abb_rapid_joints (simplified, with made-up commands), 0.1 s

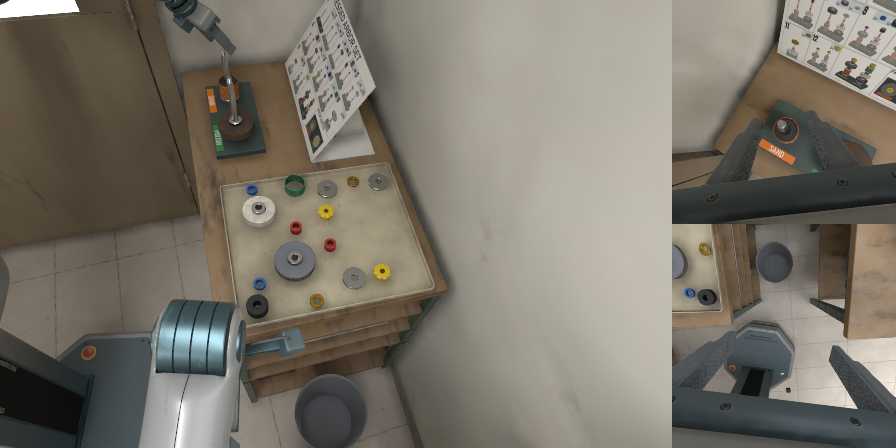R joints 98 34 -79 116 -77 100 -96, 507 -125 342, 0 0 -100, 0 -100 0, 128. L joints 92 104 -94 105 65 -69 53, 423 784 228, 34 36 -87, 73 -68 0, 63. Torso joints 777. Base. Camera 590 -252 1020, 11 51 -85, 99 -7 8
T_ROB_R: MoveAbsJ [98.5,33.9,-79.4,116.1,-76.7,100.5,-95.8], v10, fine, tool0;
T_ROB_R: g_MoveTo 128.0;
T_ROB_L: MoveAbsJ [92.2,104.3,-94.2,105.5,65.5,-69.0,53.1], v10, fine, tool0;
T_ROB_L: g_MoveTo 62.8;
Set_torso [776.9];
Set_base [0.0,0.0,0.0];

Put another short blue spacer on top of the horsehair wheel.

T_ROB_R: MoveAbsJ [98.4,33.9,-79.4,116.1,-76.8,100.4,-95.9], v10, fine, tool0;
T_ROB_L: MoveAbsJ [94.9,102.7,-88.5,111.2,68.1,-77.5,51.9], v400, fine, tool0;
